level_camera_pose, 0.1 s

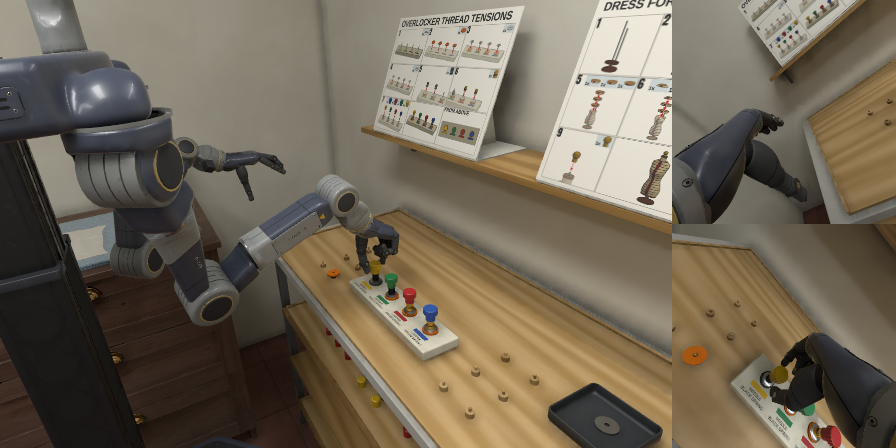R 49 504 888, 0 100 0, 73 0 69, 22, tips 16 21 124, 16 72 126, 6 43 74, -10 41 65, -21 39 59. L -231 388 1187, 45 87 21, -78 50 -37, 96, tips 15 12 123, 21 -106 124, 4 -106 125, -13 -107 122, -28 -104 102. Base. Camera 589, -3 41 91, 100 8 0
R512626472500600500573500569022t500500500i500500500m500500500r500500500l500500500 L442597547545587521422550463096t500500500i500500500m500500500r500500500l500500500 B500500500

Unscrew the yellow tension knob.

R512626472500600500595500531022t500501500l500501501
